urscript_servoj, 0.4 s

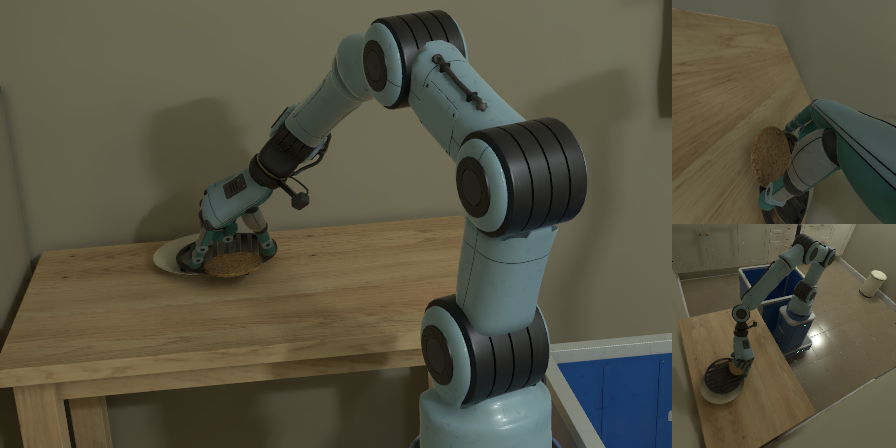R joints 70 -19 78 62 51 41 -123, 560 -576 51, 4 -42 -91, 99 15 -3, 75, tips 17 -7 148, 18 119 149, 8 52 88, -11 48 78, -25 46 71. Camera 500 1192 761, -6 -93 -35, -99 9 -6
servoj([1.2283, -0.3242, 1.3637, 1.0758, 0.8929, 0.7086, -2.1444])
rq_move(88)
set_thumb([0.017, -0.007, 0.148])
set_index([0.018, 0.119, 0.149])
set_middle([0.008, 0.052, 0.088])
set_ring([-0.011, 0.048, 0.078])
set_little([-0.025, 0.046, 0.071])

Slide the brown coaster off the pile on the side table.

servoj([1.2261, -0.3257, 1.3676, 1.0781, 0.8953, 0.7058, -2.1464])
set_thumb([0.018, -0.007, 0.148])
